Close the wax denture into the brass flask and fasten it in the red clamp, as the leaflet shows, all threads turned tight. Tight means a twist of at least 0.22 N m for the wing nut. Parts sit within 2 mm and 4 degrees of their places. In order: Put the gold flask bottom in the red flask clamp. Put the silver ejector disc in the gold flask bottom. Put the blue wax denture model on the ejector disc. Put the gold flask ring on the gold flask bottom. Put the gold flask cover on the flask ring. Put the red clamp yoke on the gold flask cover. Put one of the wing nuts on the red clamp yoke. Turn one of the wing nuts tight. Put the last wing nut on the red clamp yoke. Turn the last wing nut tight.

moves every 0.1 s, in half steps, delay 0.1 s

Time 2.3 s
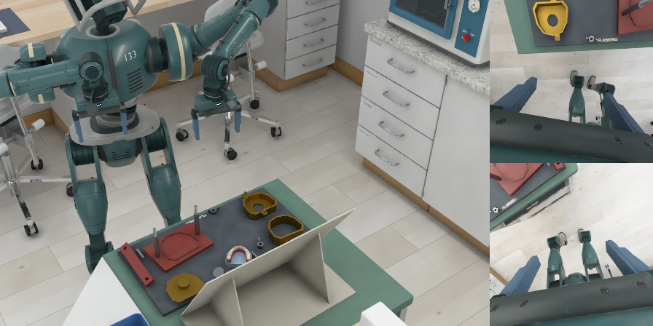C538 R403762616501600500405501469110e329718602 L480775636500600501405500468110e512701701

hold
B500501501
B501505503
B503509506
B505514509
B506519512
B507523515
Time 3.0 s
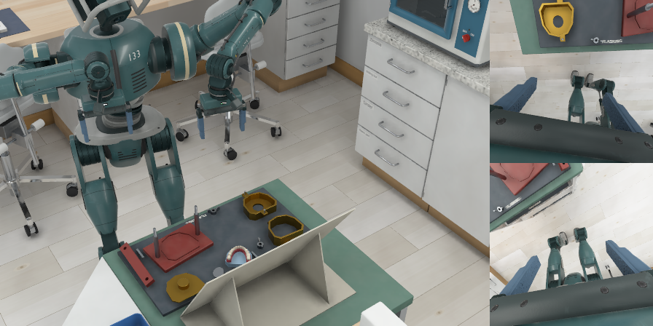C538 R409762616501600500406501467110e338718601 L487775638500600501406500466110e518701704

B508526517
B509529519
B510532521
B510534522
B511536523
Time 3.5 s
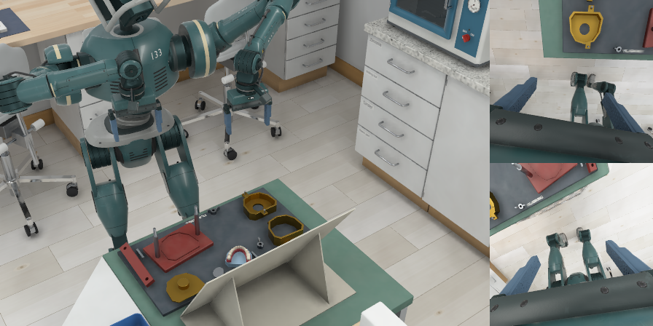C538 R432762618501600500408501460110e364718598 L508775645500600501408500460110e535701715

B511537524
B511537524
B511537524
B511536524
B510535523
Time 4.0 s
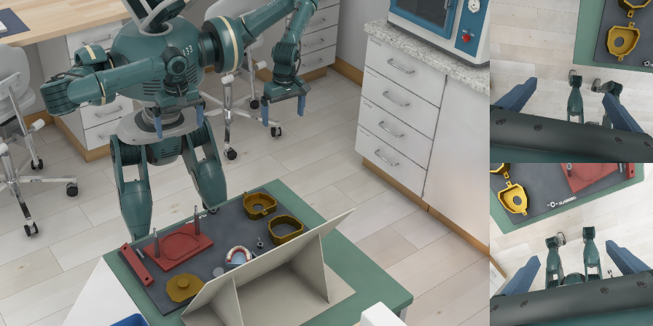C538 R461762623501600500412501452110e395718597 L534775658500600501413500452110e555701729

B510533521
B509530519
B508526518
B507523516
B507520513
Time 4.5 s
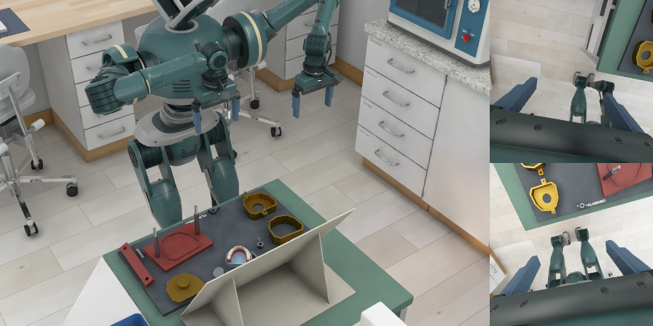C538 R485762630501600500416501445110e419718598 L554776669500600501417500445110e569701741

B505516510
B503511507
B502506504
hold
hold
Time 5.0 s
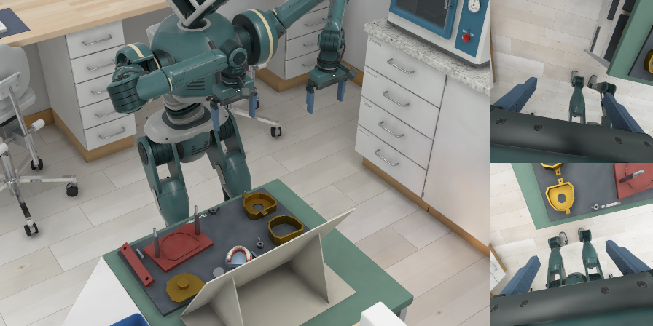C538 R494762633501600500418501443110e427718599 L562775674500600501418500443110e574701746

hold
hold
hold
hold
hold
E490499
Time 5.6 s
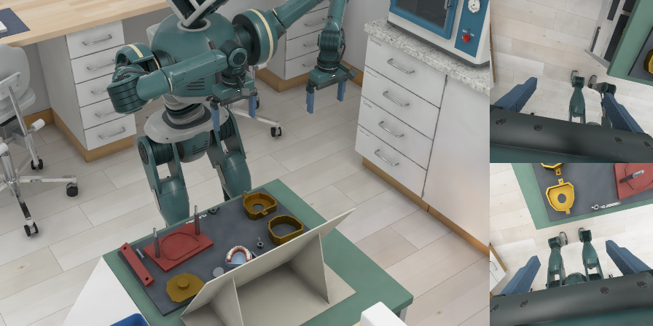C538 R493762633501600500418501443110e427718599 L562775674500600501418500443110e574701745

E466496
E434492
E402488
E376484
E361482
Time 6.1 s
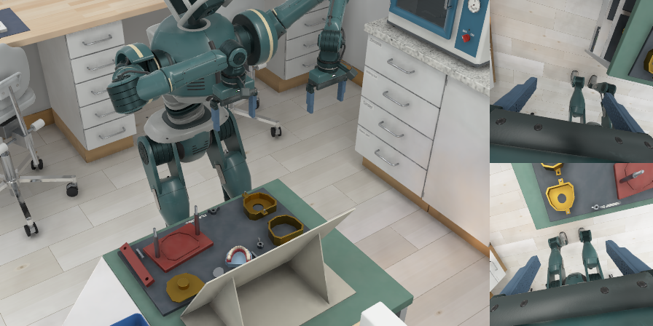C538 R493762633501600500418501443110e427718599 L562775674500600501418500443110e574701745

E357482
E366484
E387486
E419490
hold
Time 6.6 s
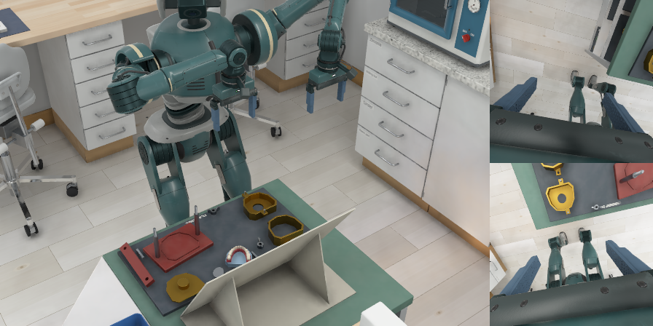C538 R493762633501600500418501443110e427718599 L562775674500600501418500443110e574701745

hold
hold
hold
hold
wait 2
R505514495500512500490
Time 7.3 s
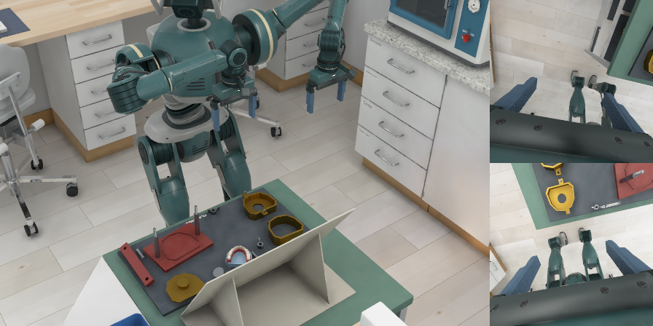C538 R493762633501600500418501443110e427718599 L562775674500600501418500443110e574701745

R511530490500526500500
R518552483500544500500
R523570478500560500500
R529580476500572500500
R530586473498576500500
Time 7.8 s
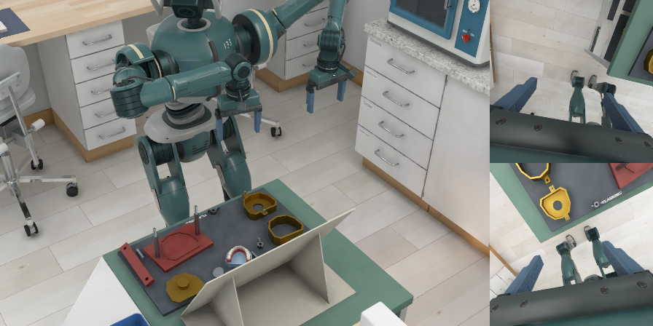C538 R497773629501600500404501472100e429722598 L562775674500600501418500443110e574701745

R530588473498576500500e524528496
R530586473500576498500e524526498
R532586471500578498500
R532584473500576500500
R530582473498574500500
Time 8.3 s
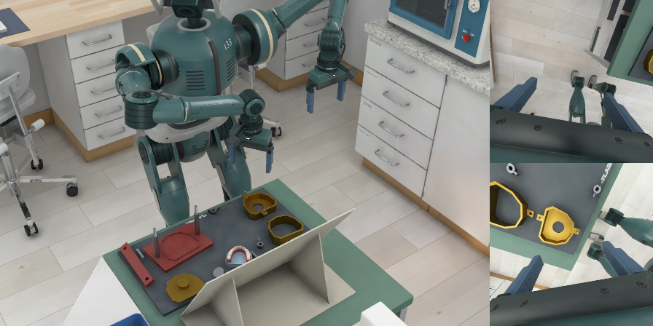C538 R507799621500600500413500550100e438733597 L562775674500600501418500443110e574701745

R527576476498566498500
R520558483500546498500
R512536488500524498500
R507516495
R504506499500502500500
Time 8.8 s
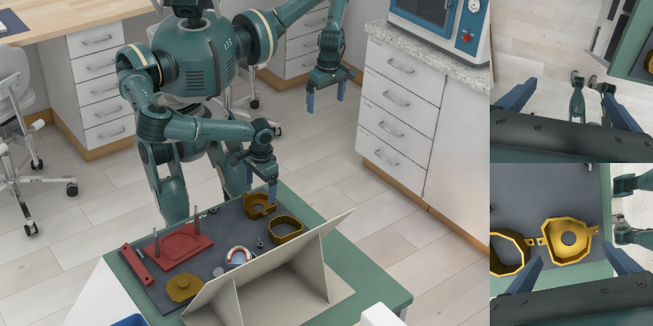C538 R512815616500600500443500582100e443740597 L562775674500600501418500443110e574701745

R500500500
hold
hold
hold
R500514498
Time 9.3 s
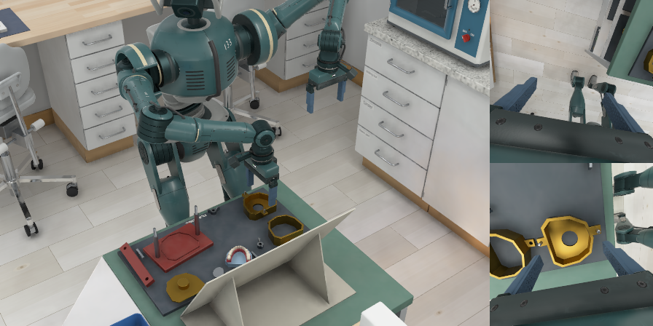C538 R513815616500600500443500582100e443740597 L562775674500600501418500443110e574701745

R498528498
R498536498
R498536498
R500528500
R500516500
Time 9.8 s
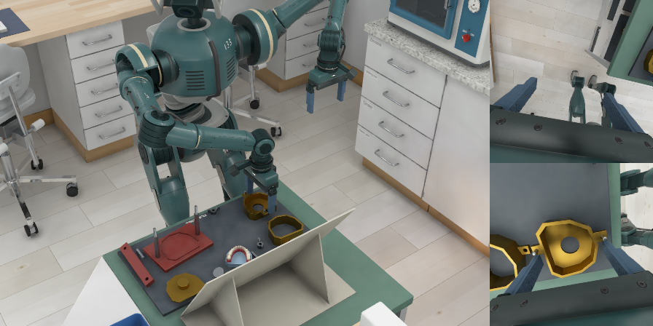C538 R512824615500600500443500582100e444745597 L562775674500600501418500443110e574701745

R500508500
hold
hold
R500500500500502500460
R500500500500502500460
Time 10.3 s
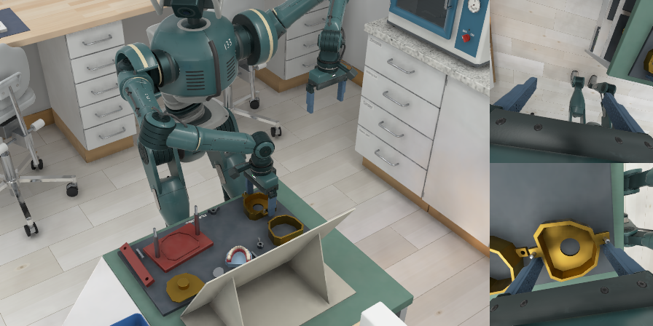C538 R512825615500600500444500583099e444746597 L562775674500600501418500443110e574701745

R500500500500500500460
R500500500500500500460
R500500500500500500490
R500500500500500500490
R500496500500500500490
R500482500
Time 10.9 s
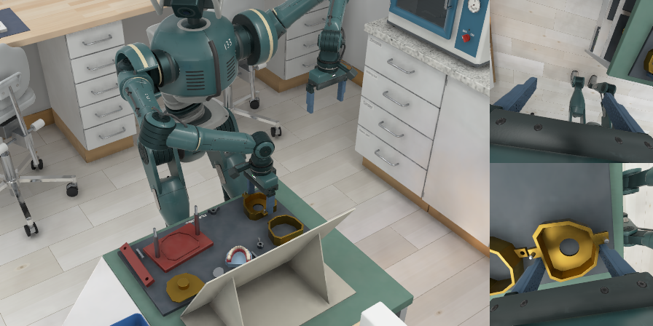C538 R512825615500600500444500583085e444746597 L562776674500600501418500443110e574701745

R500460500
R500430498
R495404497e484448498
R491392491498498500500e476436500
R484392488
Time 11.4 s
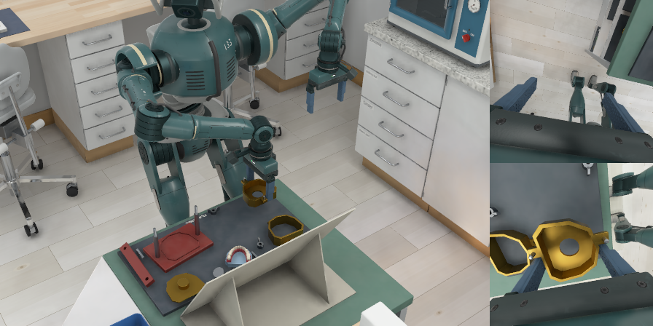C538 R511805614500600500444500583085e440735597 L562776674500600501418500443110e574701745

R475396481500498500500
R466402475500496500500
R454408462500496500500
R443422456
R432438447500498500500
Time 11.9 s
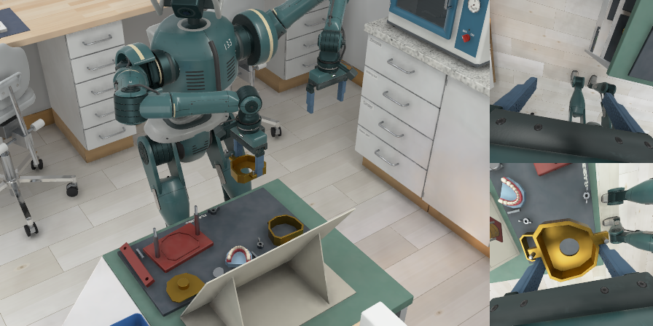C538 R500780606500600500441500581085e425724596 L562775674500600501418500443110e574701745

R423454443500496500500
R418470439e417498502
R416484438500498502500e422504505
R416498436500496502500e422514507
R418514437e427522509
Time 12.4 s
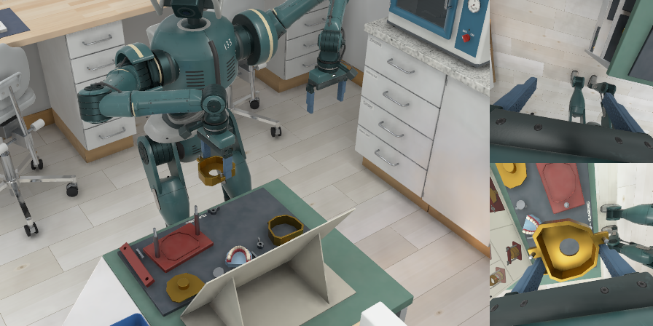C538 R477774589500600500439500579085e403725597 L562776674500600501418500443110e574701746

R423532443498498500500e433528510
R427552446498498500500e439532511
R439570456500496500500
R454582464
R468594476500498502500
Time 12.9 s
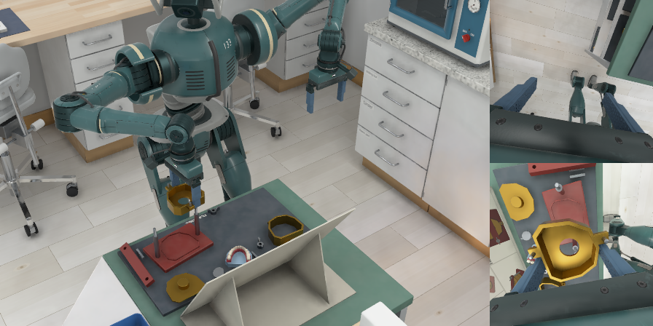C538 R459790576501600500437500577085e388735600 L562775674500600501418500443110e574701745

R478598485
R486596490498498500500
R491590495498496498500e502524498
R496570499
R500542500500500500500
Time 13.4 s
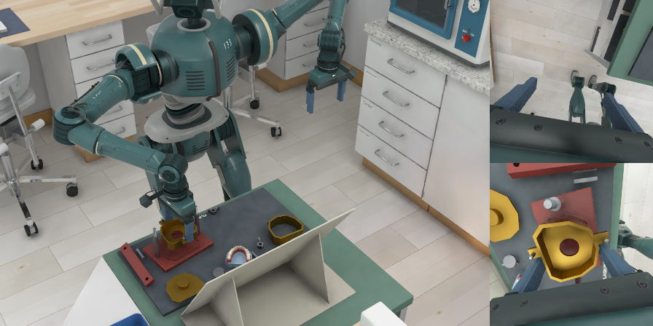C538 R455816573500600500435501576085e387743599 L562776674500600501418500443110e574701745

R502518502
hold
hold
R500496500
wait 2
R498498500
R498500502
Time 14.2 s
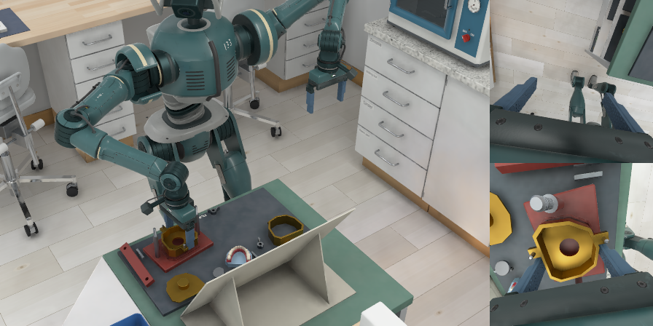C538 R455819573500600500435500576085e388744599 L562775674500600501418500443110e574701745

R498504502
R500506502
R500506500
R500506500
hold
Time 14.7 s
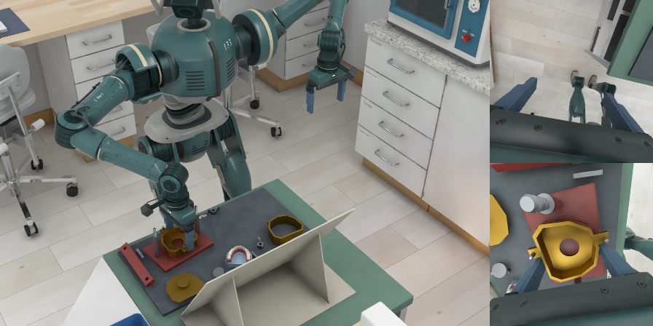C538 R455821573500600500435500576085e388745599 L562775674500600501418500443110e574701745

R500500500
hold
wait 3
R500500500500500500511
hold
hold
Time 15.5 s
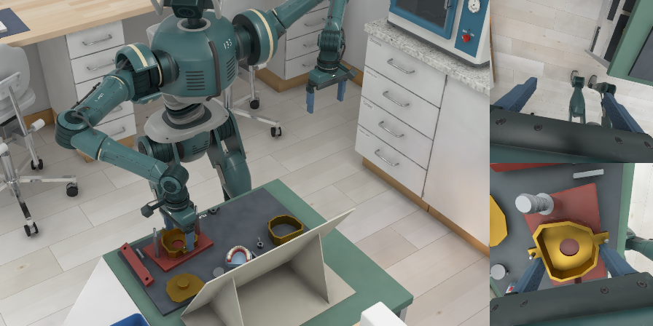C538 R455821573500600499435500576094e388745599 L562775674500600501418500443110e574701745

hold
R500492500502500498500
R500474500507500491500
R505458495512500486500
R514452488514500486500
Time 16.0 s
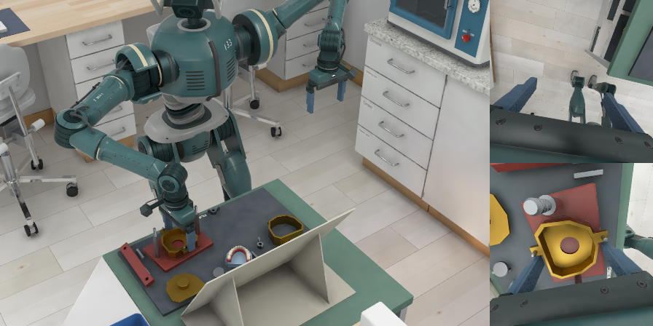C538 R455817573504600503435501576096e386744600 L562776674500600501418500443110e574701745

R532460471512502486460
R553476450512506486460
R568496437512508484460
R573514431512508484461e586514477
R573530431510508484500
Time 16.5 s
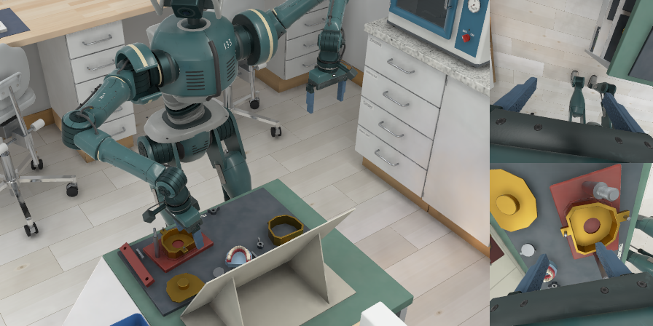C538 R468811561519597515439500579070e400745595 L562775674500600501418500443110e574701745

R569540433510508484500
R557542445510506484500
R539534462510504484500
R519522479506502489500
R507510493501502494500
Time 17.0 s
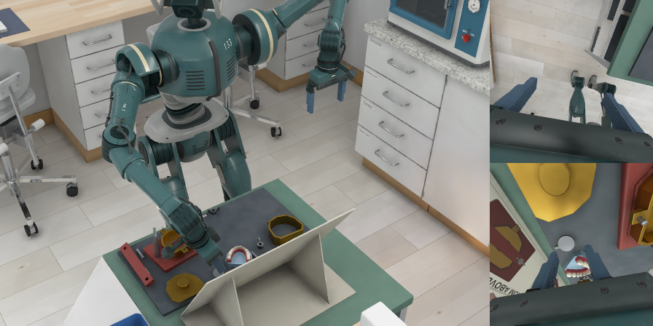C538 R483820547534591524443500582044e422755594 L562776674500600501418500443110e574700745

hold
hold
R500500498
hold
hold
hold
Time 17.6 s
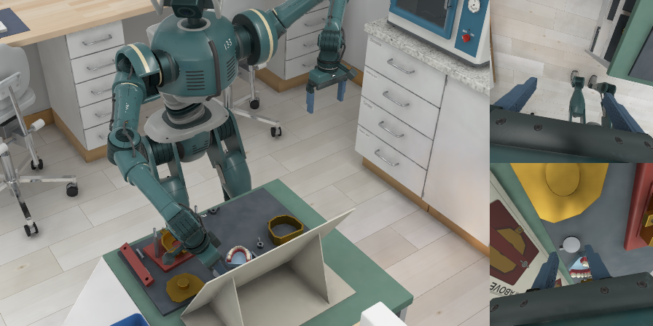C538 R483821547535591524443501582044e421756594 L562775674500600501418500443110e574701745

R498512502
R496524503498500502500
R496526503
R500518502
hold
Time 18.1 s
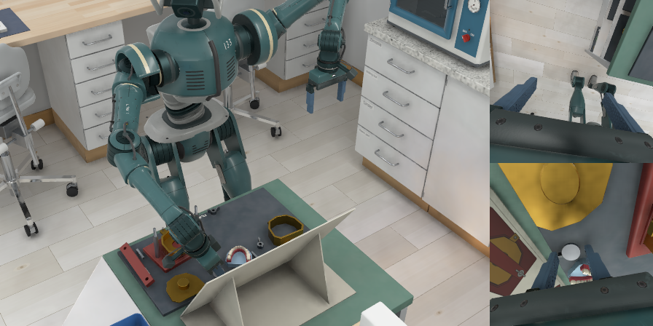C538 R482825547534591523443501582044e421758594 L562775674500600501418500443110e574701745

hold
R500500498500500500495
hold
R500500500500500500495
R500500502500500500495
